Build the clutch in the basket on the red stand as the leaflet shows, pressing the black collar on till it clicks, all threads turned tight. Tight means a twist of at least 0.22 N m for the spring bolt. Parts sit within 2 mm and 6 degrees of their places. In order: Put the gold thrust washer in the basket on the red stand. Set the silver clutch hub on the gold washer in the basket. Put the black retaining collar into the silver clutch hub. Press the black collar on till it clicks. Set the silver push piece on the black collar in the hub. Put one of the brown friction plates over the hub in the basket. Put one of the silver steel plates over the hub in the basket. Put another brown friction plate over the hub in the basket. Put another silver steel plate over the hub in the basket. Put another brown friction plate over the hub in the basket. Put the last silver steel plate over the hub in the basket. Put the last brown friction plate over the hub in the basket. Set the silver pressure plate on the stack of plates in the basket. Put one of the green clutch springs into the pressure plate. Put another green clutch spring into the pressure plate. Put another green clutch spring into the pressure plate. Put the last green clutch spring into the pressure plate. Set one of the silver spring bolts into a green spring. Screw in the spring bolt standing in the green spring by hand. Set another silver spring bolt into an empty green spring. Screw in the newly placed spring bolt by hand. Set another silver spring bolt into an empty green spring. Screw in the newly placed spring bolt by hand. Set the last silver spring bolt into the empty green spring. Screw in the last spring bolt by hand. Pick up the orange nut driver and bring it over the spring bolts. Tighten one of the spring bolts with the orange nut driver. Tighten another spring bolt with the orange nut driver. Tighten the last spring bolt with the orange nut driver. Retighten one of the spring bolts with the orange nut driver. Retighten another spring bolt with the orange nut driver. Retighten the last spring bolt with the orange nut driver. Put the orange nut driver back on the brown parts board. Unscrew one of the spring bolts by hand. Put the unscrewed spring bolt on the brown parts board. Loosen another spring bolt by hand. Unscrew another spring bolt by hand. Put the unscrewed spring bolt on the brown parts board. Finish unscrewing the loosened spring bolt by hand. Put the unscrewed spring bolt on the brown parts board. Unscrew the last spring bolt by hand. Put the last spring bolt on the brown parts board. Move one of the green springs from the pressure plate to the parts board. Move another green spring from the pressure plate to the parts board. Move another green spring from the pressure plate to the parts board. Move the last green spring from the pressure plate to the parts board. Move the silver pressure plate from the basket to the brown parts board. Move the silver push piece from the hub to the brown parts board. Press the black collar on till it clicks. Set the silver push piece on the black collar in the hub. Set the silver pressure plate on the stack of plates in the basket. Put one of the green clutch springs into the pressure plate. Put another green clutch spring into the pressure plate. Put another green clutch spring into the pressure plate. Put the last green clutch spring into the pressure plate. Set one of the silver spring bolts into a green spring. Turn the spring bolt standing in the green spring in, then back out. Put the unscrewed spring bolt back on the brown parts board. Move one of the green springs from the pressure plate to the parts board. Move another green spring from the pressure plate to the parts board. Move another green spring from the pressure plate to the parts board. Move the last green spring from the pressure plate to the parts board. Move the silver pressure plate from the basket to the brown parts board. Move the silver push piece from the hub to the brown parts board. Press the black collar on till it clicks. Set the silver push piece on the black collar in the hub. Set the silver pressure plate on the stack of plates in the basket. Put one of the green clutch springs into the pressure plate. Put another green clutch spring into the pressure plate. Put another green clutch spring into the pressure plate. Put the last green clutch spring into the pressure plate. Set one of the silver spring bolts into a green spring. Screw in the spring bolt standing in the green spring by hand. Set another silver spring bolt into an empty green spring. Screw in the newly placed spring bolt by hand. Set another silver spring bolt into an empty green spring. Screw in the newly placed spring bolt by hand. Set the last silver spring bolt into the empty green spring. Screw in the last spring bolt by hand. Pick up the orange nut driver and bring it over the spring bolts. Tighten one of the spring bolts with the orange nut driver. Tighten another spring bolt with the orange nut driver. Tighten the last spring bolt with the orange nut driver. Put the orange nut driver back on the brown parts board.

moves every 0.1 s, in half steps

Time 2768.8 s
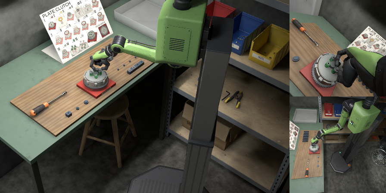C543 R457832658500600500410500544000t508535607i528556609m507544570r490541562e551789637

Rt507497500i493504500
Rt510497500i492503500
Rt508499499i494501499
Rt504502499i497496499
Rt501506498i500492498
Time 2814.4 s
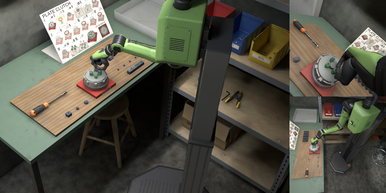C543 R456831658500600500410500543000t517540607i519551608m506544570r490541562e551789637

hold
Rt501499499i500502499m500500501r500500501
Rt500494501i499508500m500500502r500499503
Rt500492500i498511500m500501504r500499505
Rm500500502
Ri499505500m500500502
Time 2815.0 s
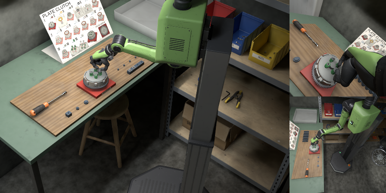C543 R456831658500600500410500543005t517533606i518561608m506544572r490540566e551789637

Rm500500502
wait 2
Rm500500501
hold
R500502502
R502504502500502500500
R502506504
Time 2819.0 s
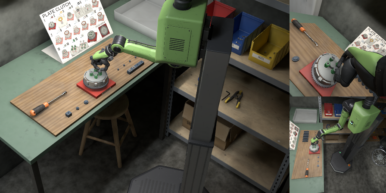C543 R457832659500600500410500544000t518535606i519555609m507545563r490542557e552789637

Rt500498500i500505500m500500503
Rr500499502
Rt501498500m500500502r500500502
Ri499501500m500499502r500500502
Rr500500502
Rt501502499i500497499m500500502
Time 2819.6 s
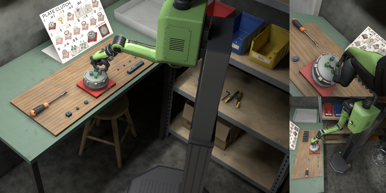C543 R457832659500600500410500544005t519532606i518560608m507544567r490541560e552789637

Rt500505499i501493499r500500501
Rt500508498i501490498r500500501
Rt498507498i501491497
hold
Ri502493496m500500501
Rt498507497i502492496
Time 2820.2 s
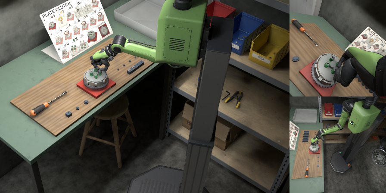C543 R457832659500600500410500544000t517535607i519555609m507545568r490541561e552789637

Rt498508496
Ri502492496r500500501
Rt498509496
Ri501491496
Ri500491496
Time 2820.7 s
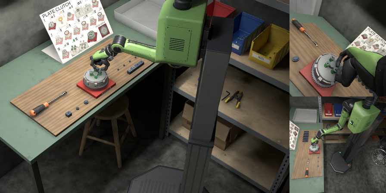C543 R457832659500600500410499544000t514535607i523555609m507545569r490541562e552789637

Rt496502499i502497499
Rt495500499i503500499
Rt495499499i503503499
Rt498498500i501504500
Rt503497500i497504500
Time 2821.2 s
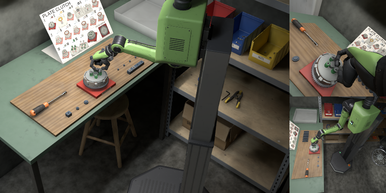C543 R457832659500600500410500544000t508535606i527556608m507545569r490541562e552789637

Rt508497500i493504500
Rt510497500i492503500
Rt507500500i495500500
Rt503503499i498495499
Rt501507498i501491497
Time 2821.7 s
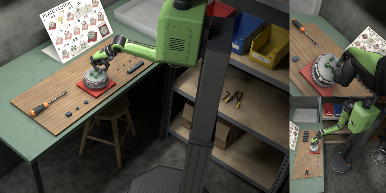C543 R457832659500600500410500544003t519533606i519558608m507545569r490541562e552789637

Rt500508498i501490497
Rt499507498
hold
Rt498507497i502493496
Rt498508497
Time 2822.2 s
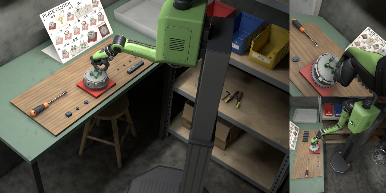C543 R457832659500600500410499544000t517535607i519555609m507545569r490541562e552789637

Rt498508496i503492496
Rt498509496
Rt498509496i501491496
hold
Rt499509496
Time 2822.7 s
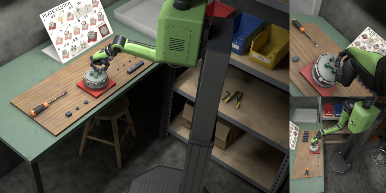C543 R457832658500600500410499544000t514536607i524554610m507545569r490541562e552789637

Rt495501499i502499499
Rt494499499i504501499
Ri503502499
Rt501497500i499504500
Rt506497500i494504500
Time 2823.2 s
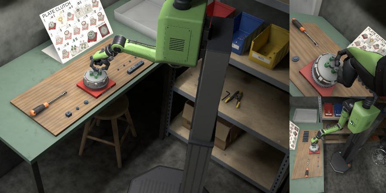C543 R457832659500600500410500544001t509534606i526557609m507545569r490541562e552789637

Rt509497500i492504500
Rt508499500i493501500
Rt505502499i497497499
Rt502505499i500493498
Rt500508498i501491497
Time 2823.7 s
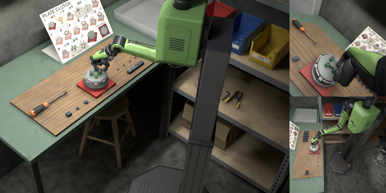C543 R457832659500600500410500544000t519535606i519556608m507545569r490541562e552789637

Rt499507498i501492497
hold
Rt498507497i502492496
hold
Rt498508496
Rt498508496i502492496
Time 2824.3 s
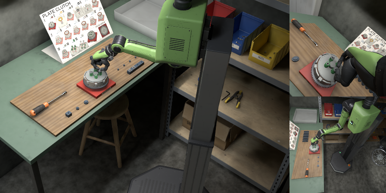C543 R457832659500600500410500544000t516535607i520556609m507545569r490541562e552789637

Rt498509496i502491496
hold
hold
Rt496502499i502498499
Rt494499499i503500499
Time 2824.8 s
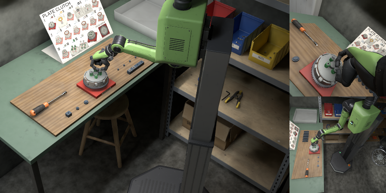C543 R457832659500600500410500544000t512536607i525554609m507545569r490541562e552789637

Rt494499499i503502499
Rt499498500i501503500
Rt504497500i496504500
Rt509497500i493504500
Rt509498500i492503500
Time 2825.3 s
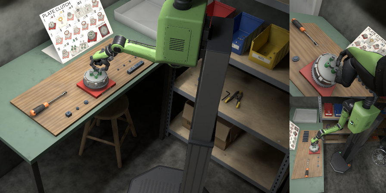C543 R457832659500600500410500544004t515533606i522559609m507545569r490541562e552789637

Rt506500499i495499499
Rt502504499i498494498
Rt501507498i501491497
Rt499508498i502491497
hold
Rt498507498
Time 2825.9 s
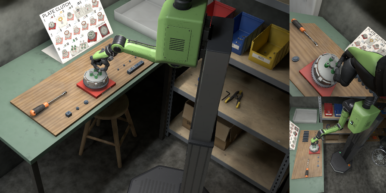C543 R457832659500600500410499544000t518535607i519556609m507545569r490541562e552789637

Rt498507497i501492496
Rt498508496
Rt498508496i502492496
hold
Rt499509496i502491496
Rt499509496
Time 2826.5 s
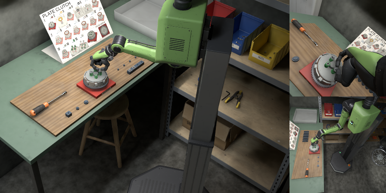C543 R457832659500600500410500544000t514536607i525555609m507545569r490541562e552789637

Rt496502499i501497499
Rt495500499i501500499
Rt495498500i503503500
Rt497498500i502503500
Rt502497500i498504500
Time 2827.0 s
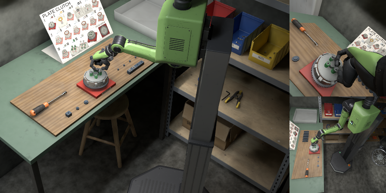C543 R457832659500600500410500544000t508535606i527556609m507545569r490541562e552789637

Rt507497500i494504500
Rt510497500i492503500
Rt508499500i494501500
Rt504502499i497497499
Rt501506498i500492498
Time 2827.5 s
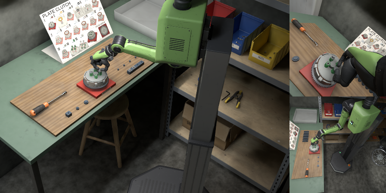C543 R457832659500600500410500544002t519534606i519558608m507545569r490541562e552789637

Rt500509497i501490497
Rt498507498
hold
Ri502492496
Rt498507497
Rt498508496i503492496
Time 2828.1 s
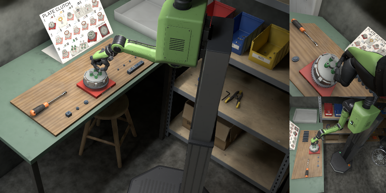C543 R457832659500600500410499544000t517535607i519556609m507545569r490541562e552789637

hold
Rt498509496i501491496
hold
hold
Rt496501499i502498499
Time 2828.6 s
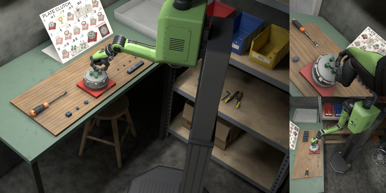C543 R457832658500600500410500544000t514536607i524555610m507545569r490541562e552789637

Rt494499499i504501499
hold
Rt500498500i500504500
Rt506497500i496504500
Rt509497500i492504500
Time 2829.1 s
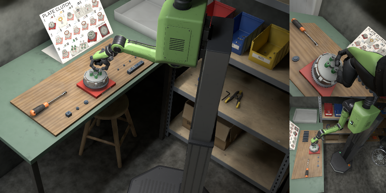C543 R457832659500600500410500544002t511534606i526558609m507545569r490541562e552789637

Rt508498500i492502500
Rt505501499i496498499
Rt502505499i499493498
Rt500508498i501490497
Rt499507498i502491497
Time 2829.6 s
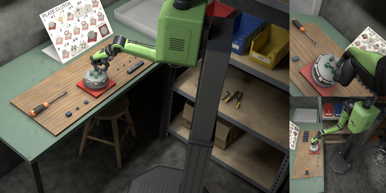C543 R457832659500600500410500544000t518535606i519556608m507545569r490541562e552789637

hold
Rt499507497
Rt498507497
Rt498508497i501492496
Rt497508497
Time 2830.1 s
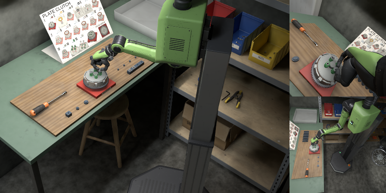C543 R457832659500600500410499544000t516535607i521556609m507545569r490541562e552789637

Rt498509496i501491496
hold
Rt499509496
Rt496502499i502497499
Rt494500499i503500499
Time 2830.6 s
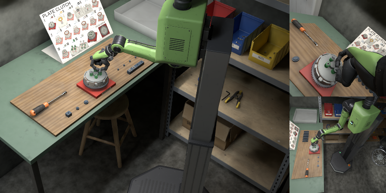C543 R457832659500600500410500544000t512536607i525554610m507545569r490541562e552789637

Rt495499499i504502499
Rt498498499i501503499
Rt504497500i498504500
Rt508497500i493504500
Rt509497500i492503500
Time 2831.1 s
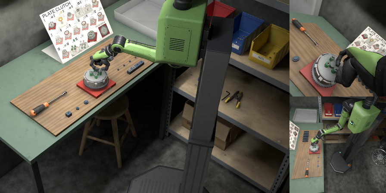C543 R457832659500600500410500544004t514533606i522559609m507545569r490541562e552789637

Rt506500500i494500500
Rt503503499i498495499
Rt501507498i500491497
Rt500508498i501490497
Rt499507498
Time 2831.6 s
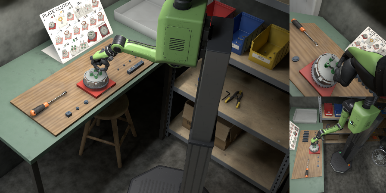C543 R457832659500600500410499544000t518535606i518556609m507545569r490541562e552789637

hold
Rt498507497i502492496
Rt498507497
Rt498508497i503492496
Rt498509496
Ri501491496
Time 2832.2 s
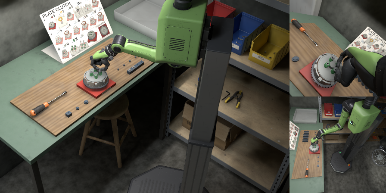C543 R457832659500600500410499544000t515535607i522555610m507545569r490541562e552789637

Rt499509496
hold
Rt495501499i503499499
Rt493499499i504501499
Rt495499499i504502499
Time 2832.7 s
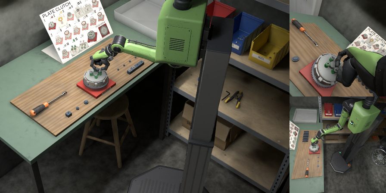C543 R457832659500600500410500544000t510536607i526554609m507545569r490541562e552789637

Rt501497499i500504499
Rt507497500i495504500
Rt510497500i492503500
Rt508499500i493501500
Rt504502499i496497499
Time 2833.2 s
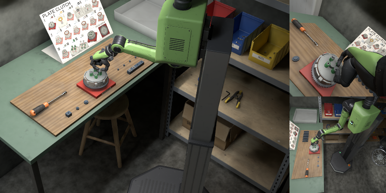C543 R457832659500600500410500544004t518532606i520559609m507545569r490541562e552789637

Rt501505499i499493498
Rt500508498i501490497
Rt499507498
hold
Rt498507497i502492496
Rt498507497
